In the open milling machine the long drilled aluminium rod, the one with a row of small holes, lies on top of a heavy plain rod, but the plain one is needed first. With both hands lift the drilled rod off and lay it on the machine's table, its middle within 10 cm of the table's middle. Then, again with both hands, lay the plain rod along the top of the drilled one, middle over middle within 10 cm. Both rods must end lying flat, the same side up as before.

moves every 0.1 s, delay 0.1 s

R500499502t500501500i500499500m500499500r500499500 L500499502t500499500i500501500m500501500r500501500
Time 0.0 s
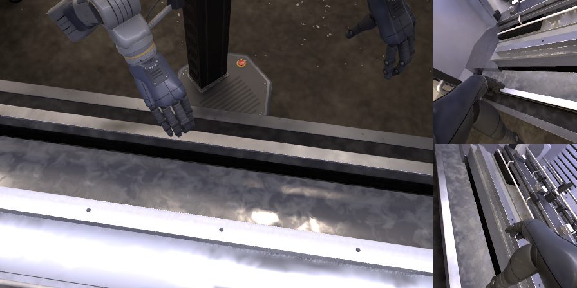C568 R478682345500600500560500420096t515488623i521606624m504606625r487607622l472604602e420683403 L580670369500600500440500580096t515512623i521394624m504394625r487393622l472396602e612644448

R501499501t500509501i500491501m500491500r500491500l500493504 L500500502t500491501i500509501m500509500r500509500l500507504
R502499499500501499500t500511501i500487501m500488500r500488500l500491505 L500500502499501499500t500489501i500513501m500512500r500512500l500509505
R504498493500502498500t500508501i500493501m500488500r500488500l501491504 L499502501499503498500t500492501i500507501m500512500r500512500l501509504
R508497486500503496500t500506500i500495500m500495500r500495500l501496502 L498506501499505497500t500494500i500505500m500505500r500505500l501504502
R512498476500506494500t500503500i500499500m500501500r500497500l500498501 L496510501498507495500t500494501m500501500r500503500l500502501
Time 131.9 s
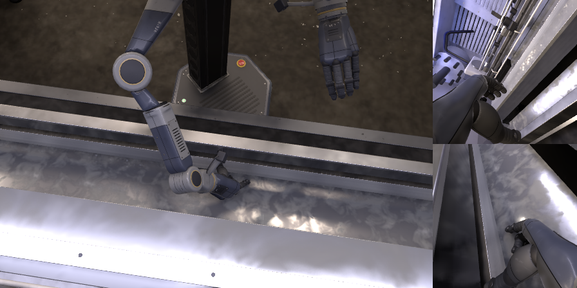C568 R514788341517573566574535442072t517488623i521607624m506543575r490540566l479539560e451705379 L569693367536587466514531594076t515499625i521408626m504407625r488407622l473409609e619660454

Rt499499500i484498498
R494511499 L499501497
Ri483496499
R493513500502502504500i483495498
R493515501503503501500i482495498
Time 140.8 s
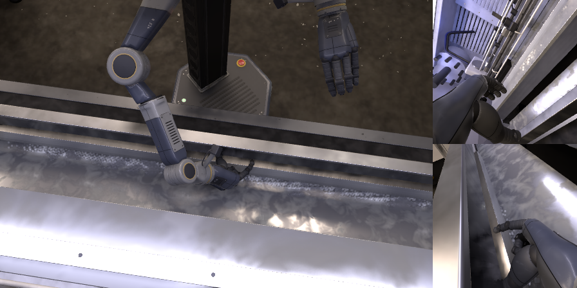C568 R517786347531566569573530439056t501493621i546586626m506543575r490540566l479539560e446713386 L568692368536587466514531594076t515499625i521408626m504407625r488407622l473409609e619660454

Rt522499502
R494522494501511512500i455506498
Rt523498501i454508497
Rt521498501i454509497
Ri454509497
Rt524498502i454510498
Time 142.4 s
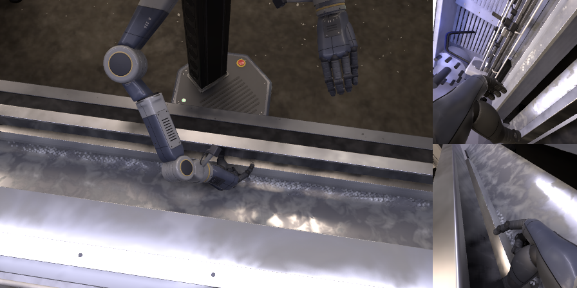C568 R517785346538564567568529433052t502496622i545583626m506543575r490540566l479539560e444714388 L568692368537586466514532594076t515499625i521408626m504407625r488407622l473409609e619660454

R498522493501515511500t528495500i453519494
R498522494t526494500
Ri453520495
Rt522493498i452516496
Rt518493498i451515496
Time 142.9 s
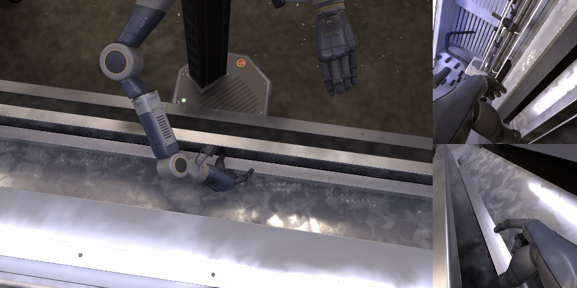C568 R515787343545566560561527425060t522496624i542600624m506543575r490540566l479539560e442716391 L567692368537586466514531594076t515499625i521408626m504407625r488407622l473409609e619660454

Rt510495498i459503497
R502508506502502508500t504497500i488503498 L502499502
R496512506500499504500t501497500i492507497
R495513504498496500500t500496500i493509496
R495512503496496497500t497494499 L498500500
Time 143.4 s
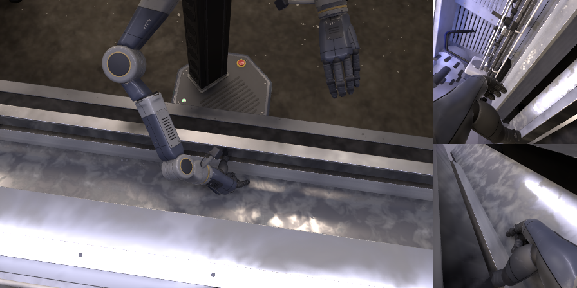C568 R517789342543567561562527427059t529497625i515599626m506543575r490540566l479539560e443716390 L568693367536587466514531594076t515499625i521408626m504407625r488407622l473409609e619660454

R496511500495496496500t496494499i492509495 L501501500
R497509498495495496500t496495498i492510494
R497508497495495496500t494497499i492511494
R497508497497497497500t491498500i494512494
Rt488500501i496513494e505500496
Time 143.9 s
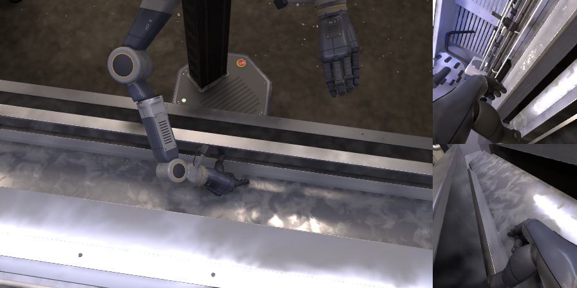C568 R516790342545568558571512431066t530492623i512602624m506543575r490540566l479538559e446720392 L569693368536587466514531594076t515499625i521408626m504407625r488407622l473409609e619660454

Rt486500500i497512494l499501501 L499501498
Rt485501500i498511495
Rt483501500
Rt481502500i498509496l499501501
R496508498t480503500i499506497
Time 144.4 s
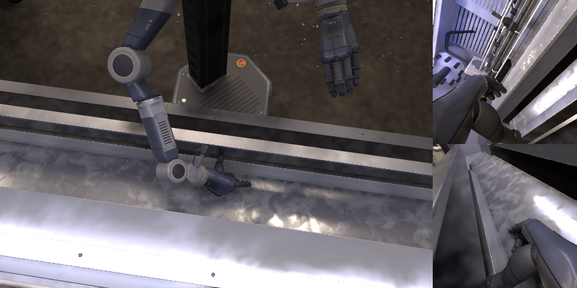C568 R517790342545568558571513430071t528490623i513610622m506543575r490540566l479539559e445719391 L568693368536587466514531594076t515499625i521408626m504407625r488407622l473409609e619660454

Rt479504500l499501502
Rt479504500i499502499
Rt477505500i499501499
Rt475505500i499499500
Rt474506499i499498500
R495508498t473506499i499496501
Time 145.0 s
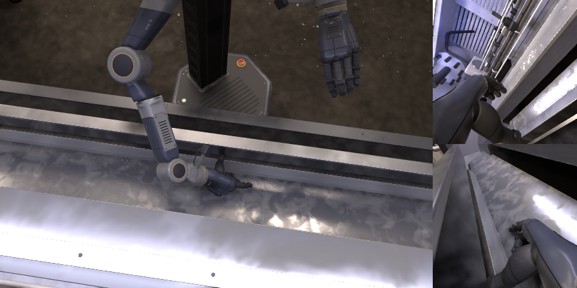C568 R517790342545568558570514430073t526489623i514612621m506543575r490540566l478539560e445719391 L569693368536587466514531594076t515499625i521408626m504407625r488407622l473409609e619660454

Rt473506498i500494502
Rt469507497i500493503
Rt468508497i501492503
Rt467508497i501497502
Rt466509496i501501500
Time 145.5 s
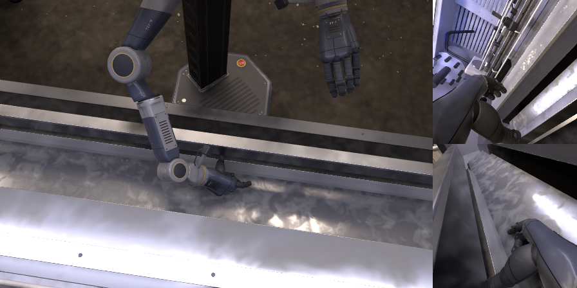C568 R517789342545568558569515429070t524488623i514602624m506543575r490540566l478539560e445719391 L569693368536587466514531594076t515499625i521408626m504407625r488407622l473409609e619660454

Rt471509497i501503499
Rt472509497l500500501
Rt473508498
Rt474508498
Rt475508499
R494507498t476508499
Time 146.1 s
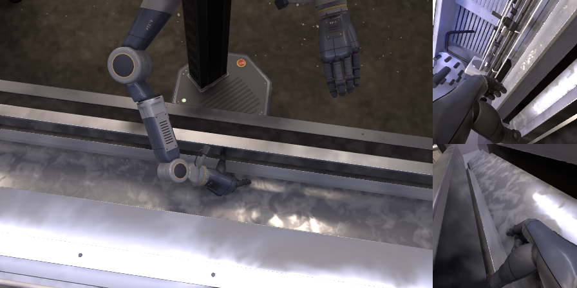C568 R517789342544568558569515430070t523487623i515601625m506543575r490540566l479539560e445718391 L569693368536587466514531594076t515499625i521408626m504407625r488407622l473409609e619660454

R493501499498496498500t477508499l500501500
R492494501497493497500t479507499
R492488502496492496500l501500499
R494486502496492496500t485505499l500499499
R497488503496491495500t491504500
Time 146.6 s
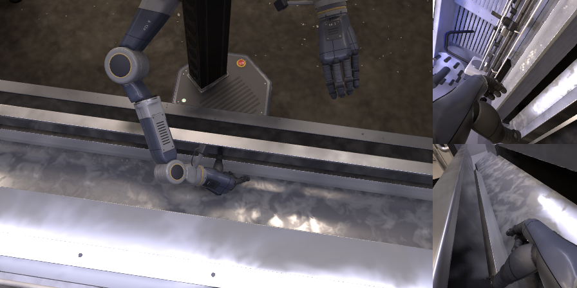C568 R515785343541568560576511436066t512491623i516601625m506543575r490540566l479540560e443717391 L568693367536587466514531594076t515499625i521408626m504407625r488407622l473409609e619660454

R499492504497488495500t498502500
R500494504497487495500
R500494504498487495500t501500500 L501500501
R500493504498488496500t502500500
R501493505498488496500t503497500
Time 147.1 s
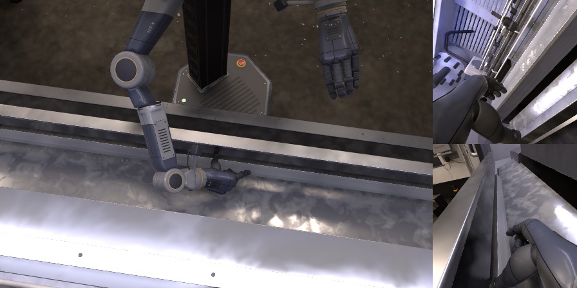C568 R514782344533568566589502454064t511493623i516601625m506543575r490540566l478539559e449716386 L568693367536587466514531594076t515499625i521408626m504407625r488407622l473409609e619660454

R501496507499486499500t502496500
R502498507500484502500t503495500
R503498507500484503500
R503498508500485503500
R502500507500488505500
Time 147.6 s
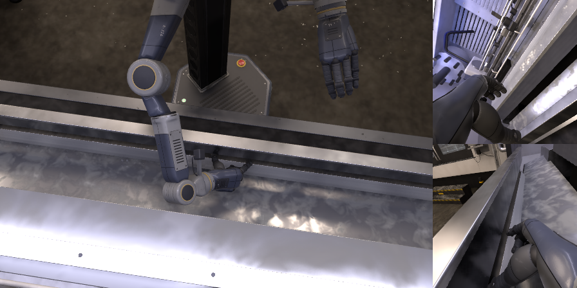C568 R514780347512569572598503481070t515487623i516601625m506543575r490540566l478539559e462713379 L568693367536587466514531594076t515499625i521408626m504407625r488407622l473409609e619660454

R502502505500492507500
R502506502500500508500e507494495
R501508500500508509500e494497500
R499510498500512510500i499505498e489500503
R499513497500513511500i497506498
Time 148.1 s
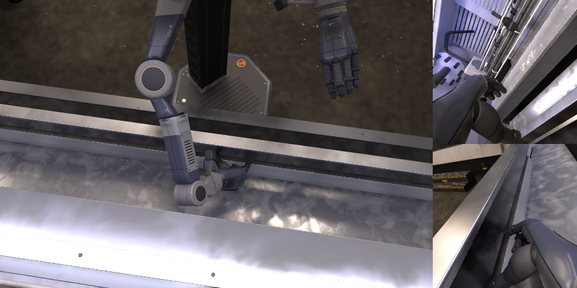C568 R515782348504569573596517479069t515487623i523600626m506543575r490540566l478539559e462710377 L568693367536587466514531594076t515499625i521408626m504407625r488407622l473409609e619660454

R499516495499513512500i492508497
R499519494499513513500i487510496
R498520495499512512500i481511495
R498519497499511510500i474514494
R497518497499510510500i465514494 L501501498
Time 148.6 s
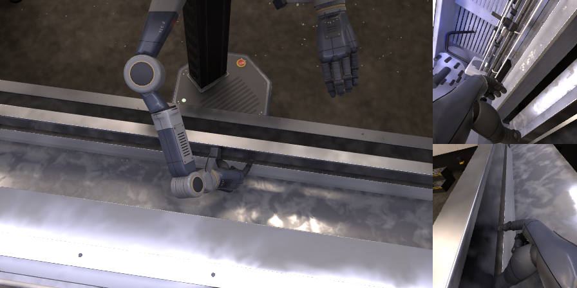C568 R515786347510569571589526462068t515488623i544597624m506543575r490540566l478539559e456711380 L568693368536587466514531594076t515499625i521408626m504407625r488407622l473409609e619660454

R497517497500509510500i457514494
R497516498500509510500i450514494
R498515498499510510500 L501500499
R497516496500512510500
R496517495502514510500
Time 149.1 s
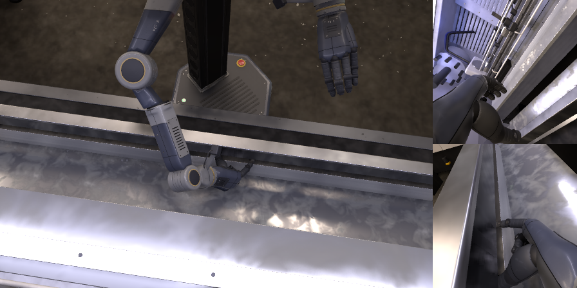C568 R514787348516569571583529453068t511487622i552598622m506543575r490540566l478539559e451712383 L568692368537587466514532594076t515499625i521408626m504407625r488407622l473409609e619660454

R496517495503515510500t505500501e490498504
R496518496503516510500t508500501e489498504
R498519496502514511500t510500501
R499519496501512512500t513500501i446512495
R500519495501513512500t517501502i447511496
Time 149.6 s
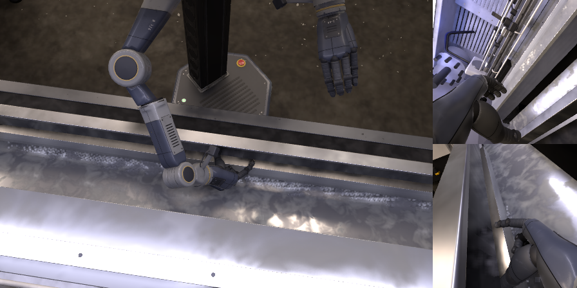C568 R514786348525567570578530444069t504486621i552597622m506543575r490540566l478539559e447712385 L568693368537587466514531594076t515499625i521408626m504407625r488407622l473409609e619660454

R500519494501514512500t519502502i447511496 L502501497
R500520493501515511500t523503503i448510497
R500520493501515511500t527505504i449510497
R500520493502516512500t531507504i450509497
R499520492502516512500t532509505i450509497
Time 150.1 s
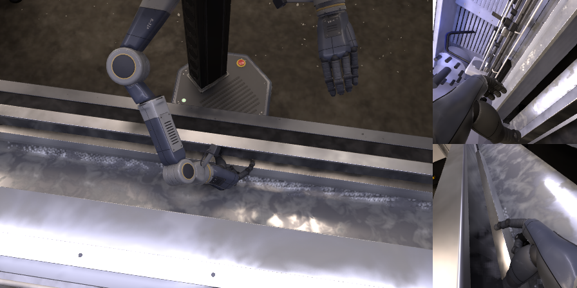C568 R516786347530566569574530440069t499484619i549592624m506543575r490540566l478539559e446713386 L568692368537587466514531594076t515499625i521408626m504407625r488407622l473409609e619660454

R498521493501515512500t536510505i451509498
Rt537510504i452509498
Rt537509504i452509499
Rt538509503i453508498
R497522496
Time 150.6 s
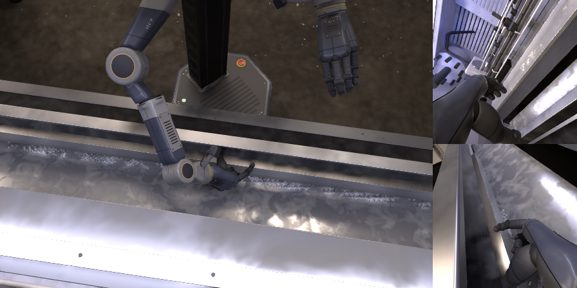C568 R516786346532565569573530438060t505491623i548589626m506543575r490540566l478539559e446713386 L568692368537587466514531594076t515499625i521408626m504407625r488407622l473409609e619660454

Rt537505501i453510497
Ri453513496
R495522497501513513500t534501499i452515495
R495522496501514512500t534499499i452517494
Rt532495497i451519493
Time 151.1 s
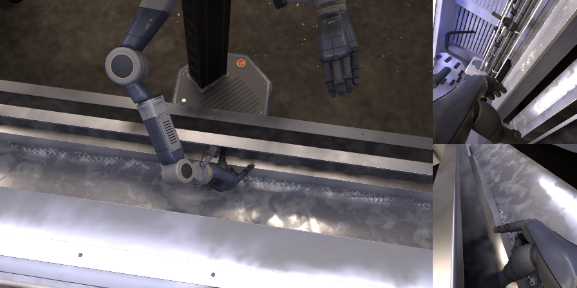C568 R516785346535564568571529436050t511500625i548588626m506543575r490540566l478539559e445714387 L568693368536587466514531594076t515499625i521408626m504407625r488407622l473409609e619660454

R496522498500511514500t529490496i450520492
Rt528487495i450522491
Rt525482494i450523491
Rt523477493i449523491
Rt520474491i448523490
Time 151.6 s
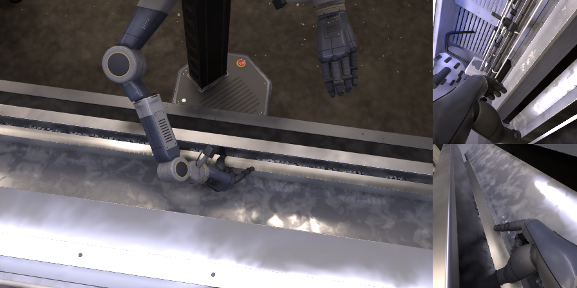C568 R515786345541564565567527431049t519504626i550593624m506543575r490540566l478539559e443715390 L568692368537587466514531594076t515499625i521408626m504407625r488407622l473409609e619660454

R500521501501504515500t517472489i447523490 L502502498
R506509507504503509500t510476489i474502498
Rt507482492i489500499
R499510510503503507500t506485493
Rt505485494i488500499 L500499502
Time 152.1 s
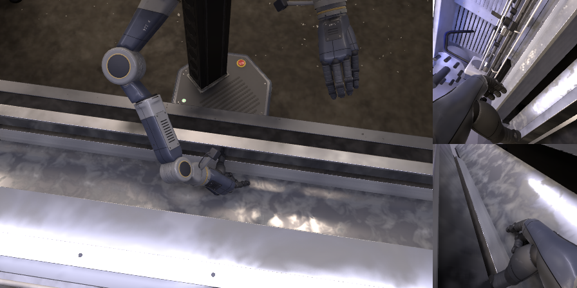C568 R516788342539568563563530429069t528491623i520608623m506543575r490540566l478539559e443714389 L568693367536587466514531594076t515499625i521408626m504407625r488407622l473409609e619660454

R500510510t505484493
Rt504484493i487499498
R499507508501499504500t503483493i486499498
R499502507499496501500t503483493i486499498
R498498505498494498500t501483493i485499498
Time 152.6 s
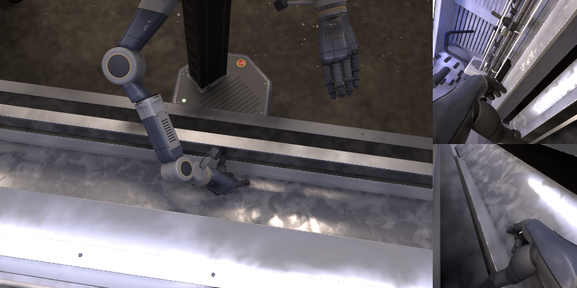C568 R516788342537569563566528430070t526489623i515605624m506543575r490540566l478539559e443714389 L568693367536587466514531594076t515499625i521408626m504407625r488407622l473409609e619660454

R498495503498494497500t500484493i488500498
R498493503497494495500t500489495i493502498
R498491503495493493500t498495498i500501500
R498491502495492492500t497500500i504500501
R498491501495491492500t497503501i505499501e508500496 L501500502
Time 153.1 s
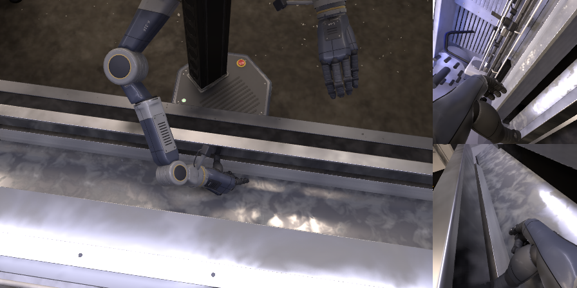C568 R514784343536569563578515439083t522476618i511606623m506543575r490540566l478539559e444716389 L568693367536587466514531594076t515499625i521408626m504407625r488407622l473409609e619660454

R499492502496489493500t498505502e512498491
R499493504497486494500t499507503e516497489
R501493506497485495500t498508504e518497487
R501493506497485496500t497507504e519495486
R501495506498485499500t495505503
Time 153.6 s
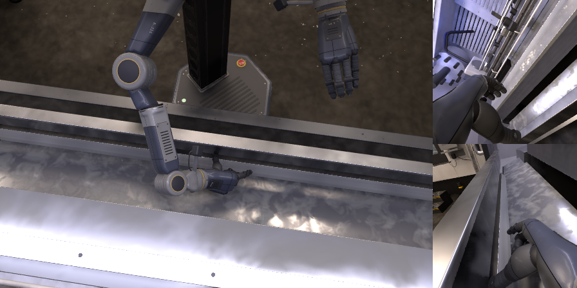C568 R514781345527569567592502461074t519485622i515605624m506543575r490540566l478539559e452714384 L568693367536587466514531594076t515499625i521408626m504407625r488407622l473409609e619660454

R502497507499485502500
R503498507500485503500
R503499507500485504500
R503500507500487505500
R503502506500490507500
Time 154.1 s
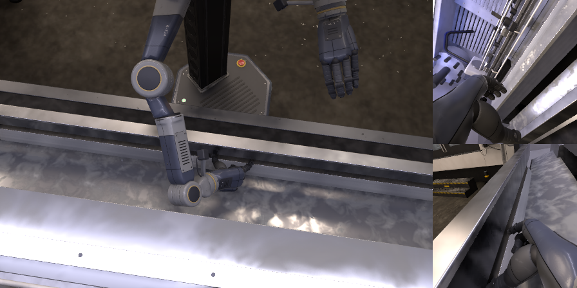C568 R514780347504570571599507488071t515488623i515605624m506543575r490540566l478539559e464711377 L568693367536587466514531594076t515499625i521408626m504407625r488407622l473409609e619660454

R502504502499497509500
R502506498497504510500
R500508496496508511500
R500511495497509512500i497501499 L500500501
R500514494497510513500i491502498
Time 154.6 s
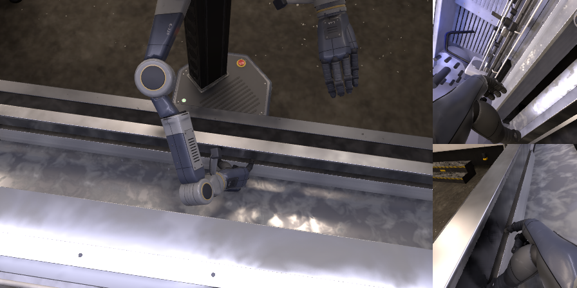C568 R515782347495572569596522483070t515488623i526603625m506543575r490540566l478539559e464709376 L568693368537587466514531594076t515499625i521408626m504407625r488407622l473409609e619660454

R500517493496510514500i487503498
R497519493496508513500i481506497e496495498
R496519494497507512500i475508496e498495498
R496517495497507513500i467509495e498497499
R496516495497507513500i459508496
